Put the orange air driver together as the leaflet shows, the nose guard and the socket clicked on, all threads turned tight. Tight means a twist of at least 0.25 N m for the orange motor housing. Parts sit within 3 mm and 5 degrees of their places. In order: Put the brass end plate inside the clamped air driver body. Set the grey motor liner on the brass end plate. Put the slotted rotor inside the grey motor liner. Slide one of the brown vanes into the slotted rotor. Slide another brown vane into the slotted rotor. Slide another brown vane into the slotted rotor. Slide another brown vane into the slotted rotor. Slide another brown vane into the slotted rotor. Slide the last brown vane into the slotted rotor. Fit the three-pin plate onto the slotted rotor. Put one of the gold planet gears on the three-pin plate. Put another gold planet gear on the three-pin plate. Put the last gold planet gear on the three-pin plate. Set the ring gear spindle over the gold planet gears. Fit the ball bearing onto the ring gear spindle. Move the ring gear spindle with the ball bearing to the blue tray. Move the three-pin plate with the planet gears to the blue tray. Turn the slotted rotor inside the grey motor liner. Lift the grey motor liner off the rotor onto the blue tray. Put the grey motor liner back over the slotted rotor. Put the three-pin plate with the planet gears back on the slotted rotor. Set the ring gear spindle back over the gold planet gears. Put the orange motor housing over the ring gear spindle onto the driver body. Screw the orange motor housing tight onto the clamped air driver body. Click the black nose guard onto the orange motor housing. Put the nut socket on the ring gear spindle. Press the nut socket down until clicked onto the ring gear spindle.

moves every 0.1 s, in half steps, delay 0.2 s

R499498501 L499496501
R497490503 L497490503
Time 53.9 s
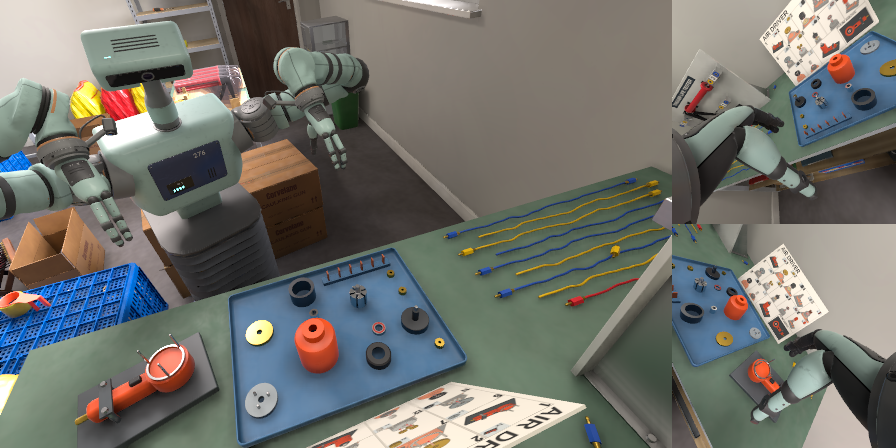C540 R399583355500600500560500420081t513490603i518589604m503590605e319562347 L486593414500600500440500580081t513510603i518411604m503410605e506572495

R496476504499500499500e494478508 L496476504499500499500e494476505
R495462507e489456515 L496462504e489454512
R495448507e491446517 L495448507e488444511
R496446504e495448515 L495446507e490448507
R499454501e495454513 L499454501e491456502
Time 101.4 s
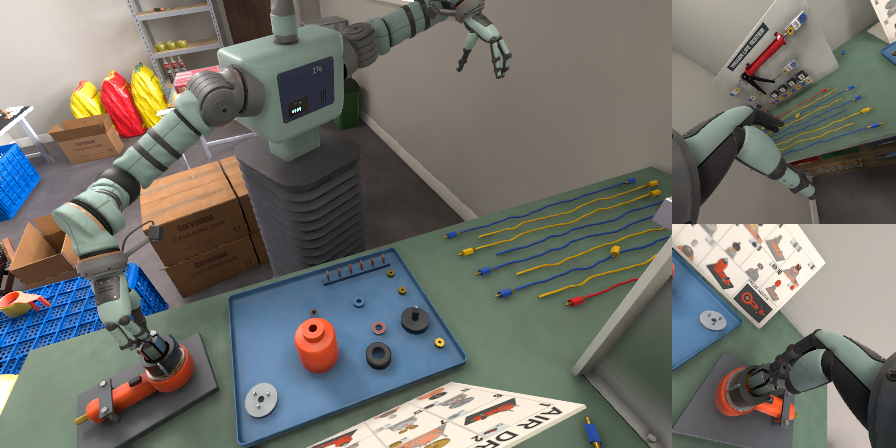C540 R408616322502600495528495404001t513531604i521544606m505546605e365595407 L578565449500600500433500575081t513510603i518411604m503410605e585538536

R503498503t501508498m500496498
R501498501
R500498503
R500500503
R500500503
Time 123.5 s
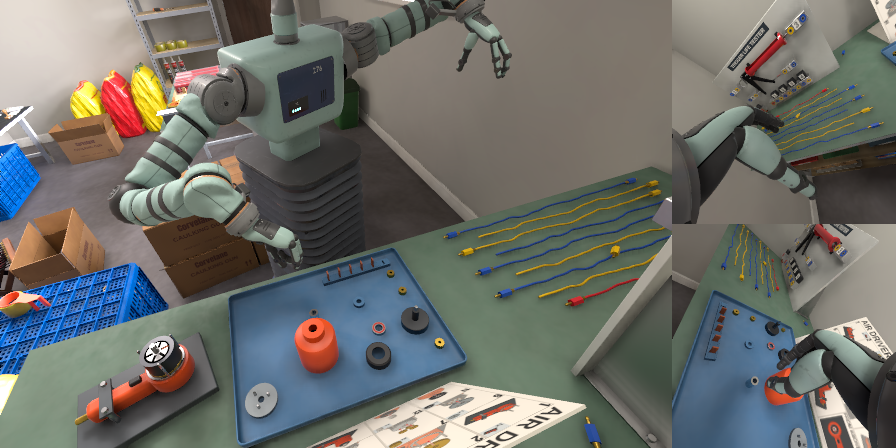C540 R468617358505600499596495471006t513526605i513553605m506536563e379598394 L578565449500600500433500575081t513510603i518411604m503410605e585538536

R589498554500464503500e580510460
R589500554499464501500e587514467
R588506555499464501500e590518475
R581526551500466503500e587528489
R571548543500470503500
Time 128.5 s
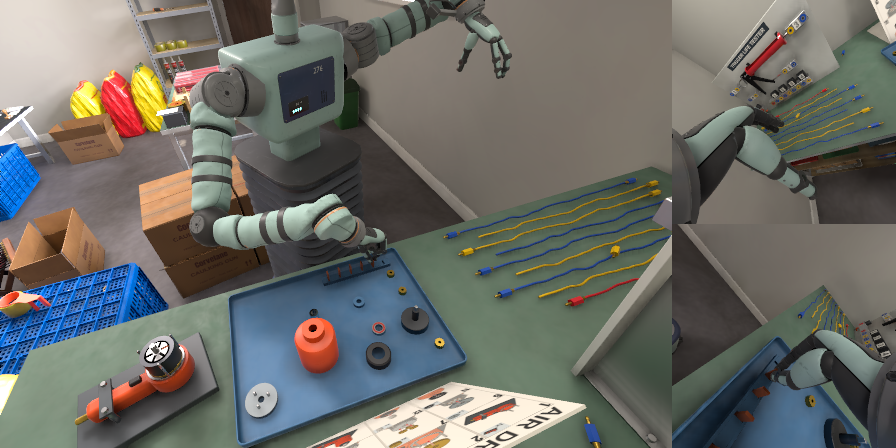C540 R507645383500600500592500538000t513535604i514546605m506536559e418615390 L578565449500600500433500575081t513510603i518411604m503410605e585538536

R499420501500510500500
R494406500501514499500e500460470
R486400494501516499500t502511496m500500497e493454469
R470408484500520497500e476450470
R449422471500524497500e454452479
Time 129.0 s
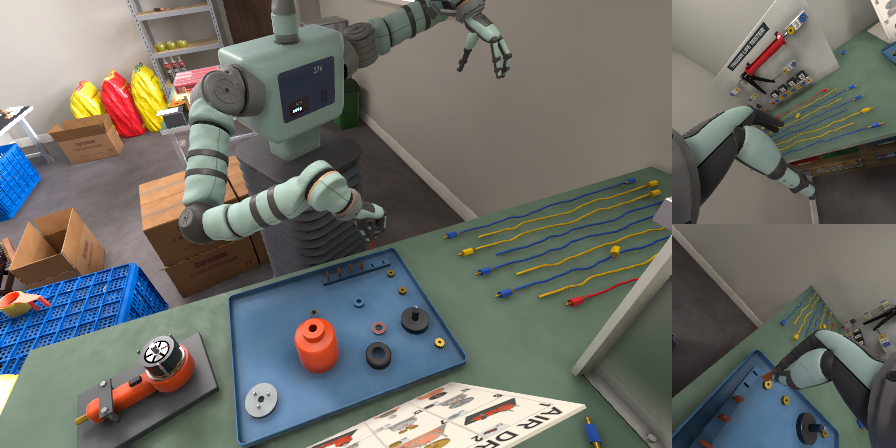C540 R507626383500600500595500531000t512536604i514546605m506536556e417607383 L578565449500600500433500575081t513510603i518411604m503410605e585538536

R431442460501528499500e434458492
R417466453501532499500m500501499e419470509
R412484450501534499500e413480520
R410494449500534500500e415486528
R410498449499534499500
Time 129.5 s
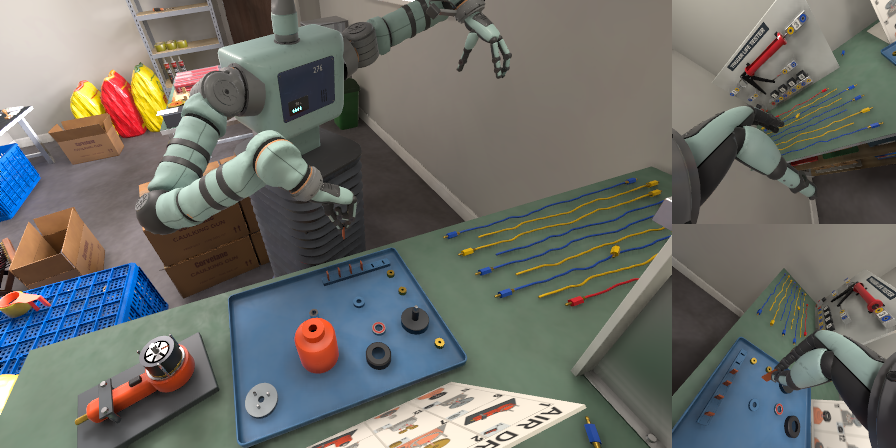C540 R490610372503600500600497505000t512535604i514546605m506537553e402595379 L578565449500600500433500575081t513510603i518411604m503410605e585538536

R410498449499534499500
R409500447500534500500e433492542
R411500446500534500500e446500541
R412500448499534499500e453502543
R409500447497534500500e458502540
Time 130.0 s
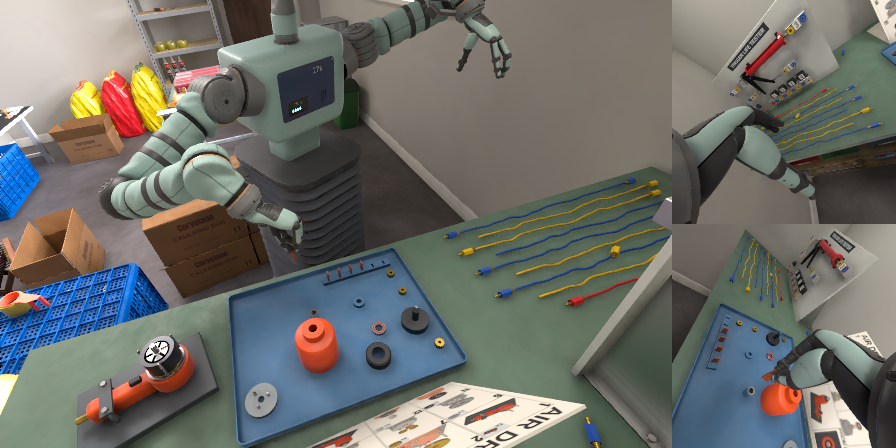C540 R465610358504600499596496472000t512535604i514546605m506537553e380592390 L578565449500600500433500575081t513510603i518411604m503410605e585538536

R409500447499534501500e464504538
R410500449497534500500e473508535
R409500447497536500500e476506533
R409500447500536500500e480504526
R409500447500536500500e486504521
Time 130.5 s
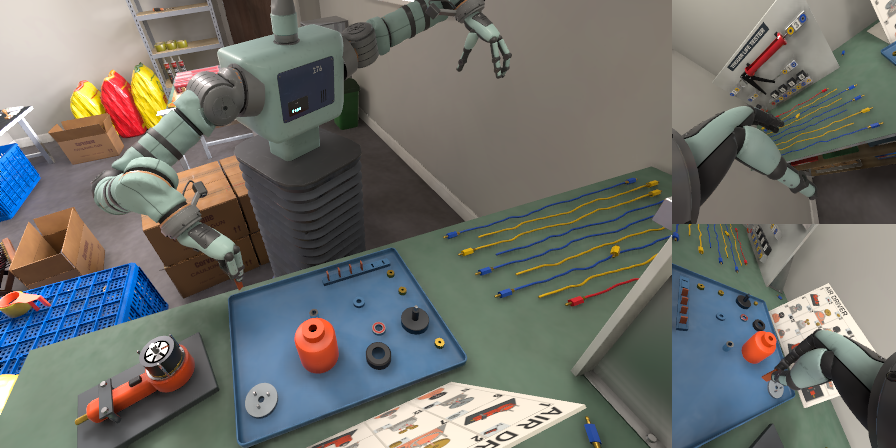C540 R441609343506600496582493444000t512535604i514546605m506537553e369593401 L578565449500600500433500575081t513510603i518411604m503410605e585538536

R409500447497534500500e489504518
R409502447497534500500e492506515
R409504450497536500500e497506508
R419514455499534501500e501510507
R434528463499528501500
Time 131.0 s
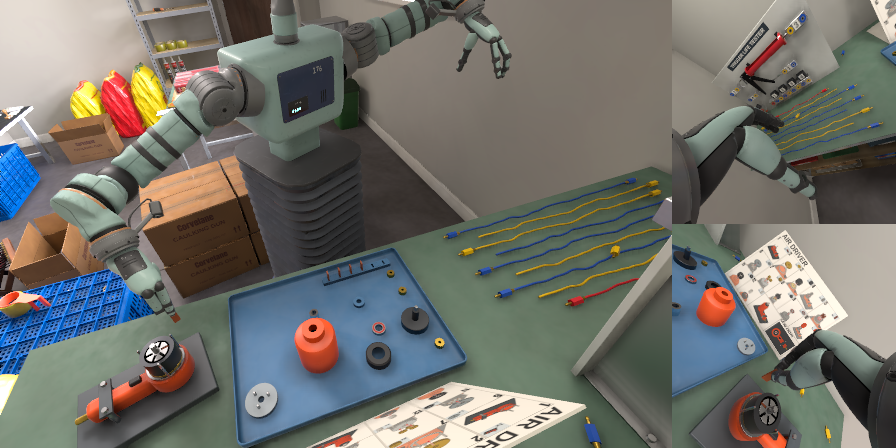C540 R417610328506600494560492420000t512535604i514546605m506537553e365594406 L578565449500600500433500575081t513510603i518411604m503410605e585538536

R456538475499518501500
R479544492t503511496
R496532501499502501500
R500514503
hold
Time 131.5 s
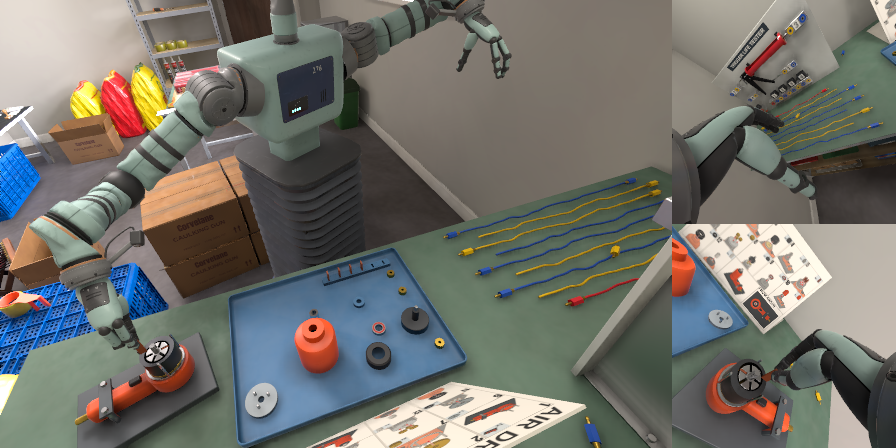C540 R404618320504600492545491411000t513535604i514546605m506537553e366598409 L578565448500600500433500575081t513510603i518411604m503410605e585538536

hold
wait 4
R501496504
hold
hold
hold
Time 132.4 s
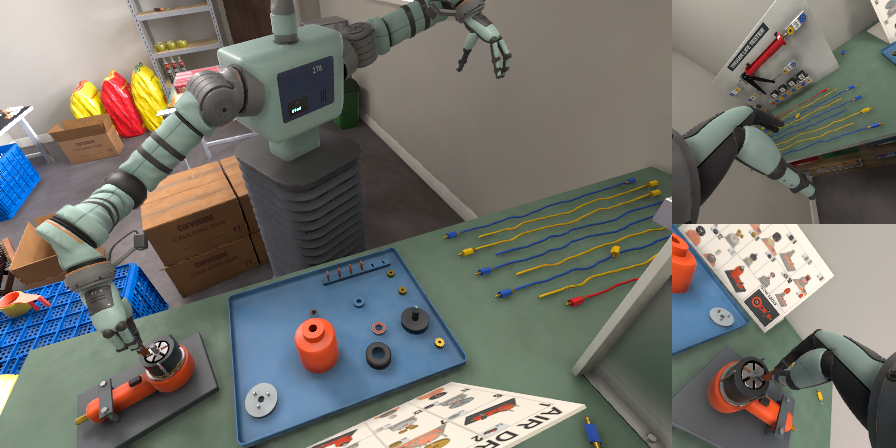C540 R404620320504600492545491411000t513535604i514546605m506537553e366599409 L578565449500600500433500575081t513510603i518411604m503410605e585538536

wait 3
R500500503500498500500
R500504506499496499500
hold
R500500503
hold
R500500500
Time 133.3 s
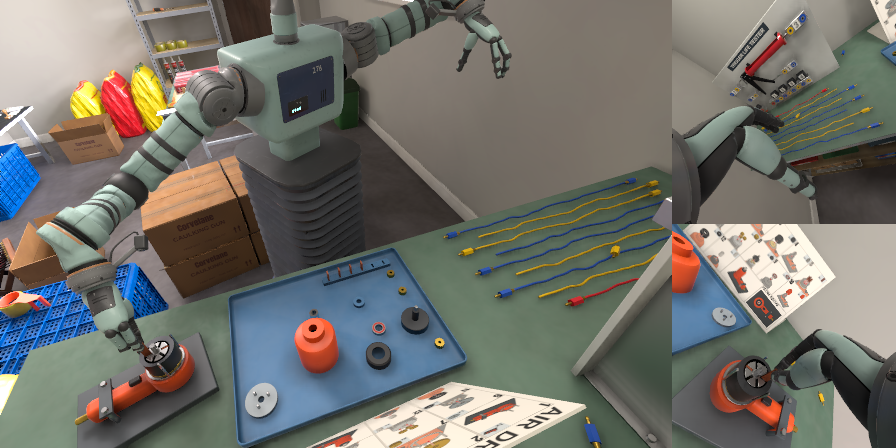C540 R404621321505600491546490412000t513535604i514546605m506537553e366600410 L578565449500600500433500575081t513510603i518411604m503410605e585538536

R500500500
R501500501
R500500503
hold
hold
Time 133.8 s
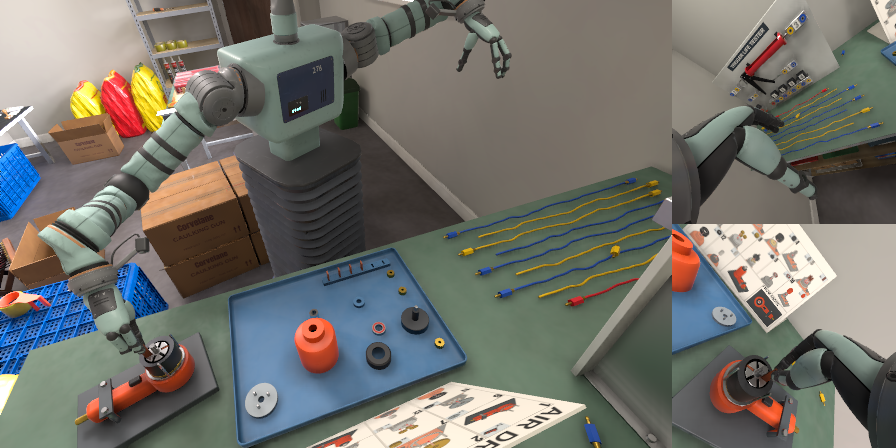C540 R405622321505600492546490412000t513535604i514546605m506537553e366600410 L578565449500600500433500575081t513510603i518411604m503410605e585538536

hold
R500500503
R500504503
R500506503
R500508503
R500508503
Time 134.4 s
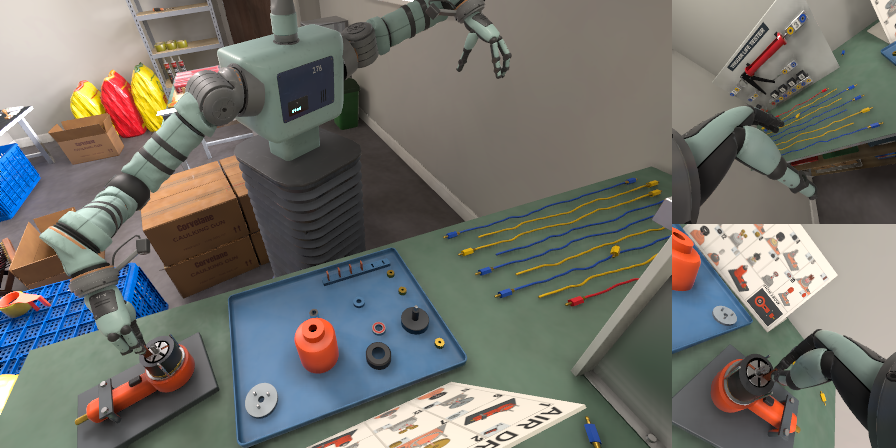C540 R405623321505600492546490412000t513535604i514546605m506537553e367601410 L578565449500600500433500575081t513510603i518411604m503410605e585538536

R500508503
R500506503
R500506503
hold
hold
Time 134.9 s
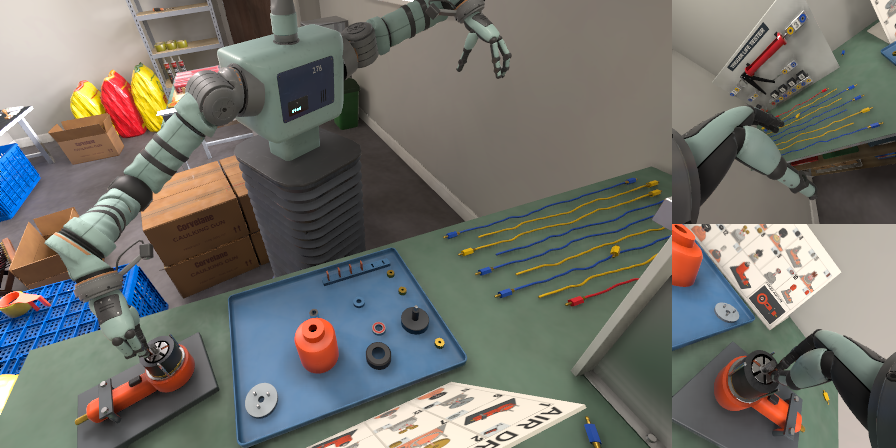C540 R405626321505600492546490412000t513535604i514546605m506537553e367602411 L578565449500600500433500575081t513510603i518411604m503410605e585538536

Rt502509497i502490497
Rt501503499i501496499
Rt500499500i500501500
Rt500499500
R500496503t500498500i499502500
